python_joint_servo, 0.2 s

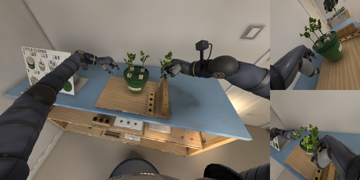R joints 82 76 -74 130 73 -41 87, 488 -163 269, 10 76 -65, 99 -13 0, 0, tips 18 37 106, 19 52 108, 7 44 67, -10 41 60, -22 40 55. L joints 76 22 -66 38 129 -70 -79, 695 93 149, 7 -45 -89, -15 88 -45, 22, tips 15 -21 124, 15 -73 125, 6 -43 74, -10 -40 66, -21 -39 59. Torso joints 702. Camera 128 -7 562, 67 -5 -74, -8 -100 0
right.servo_j([1.426, 1.333, -1.293, 2.269, 1.273, -0.722, 1.525])
right.gripper.move(0.000)
right.move_thumb(0.018, 0.037, 0.106)
right.move_index(0.019, 0.052, 0.108)
right.move_middle(0.007, 0.044, 0.067)
right.move_ring(-0.010, 0.041, 0.060)
right.move_little(-0.022, 0.040, 0.055)
left.servo_j([1.319, 0.378, -1.158, 0.666, 2.257, -1.215, -1.377])
left.gripper.move(0.022)
left.move_thumb(0.015, -0.021, 0.124)
left.move_index(0.015, -0.073, 0.125)
left.move_middle(0.006, -0.043, 0.074)
left.move_ring(-0.010, -0.040, 0.066)
left.move_little(-0.021, -0.039, 0.059)
torso.move(0.702)

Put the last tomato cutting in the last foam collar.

right.servo_j([1.443, 1.132, -1.263, 2.235, 0.987, -0.937, 1.884])
right.move_thumb(0.018, 0.039, 0.105)
right.move_index(0.019, 0.050, 0.107)
right.move_little(-0.021, 0.040, 0.055)
left.servo_j([1.319, 0.378, -1.157, 0.665, 2.257, -1.217, -1.377])
left.move_index(0.015, -0.072, 0.125)
left.move_middle(0.006, -0.043, 0.073)
left.move_ring(-0.010, -0.040, 0.065)
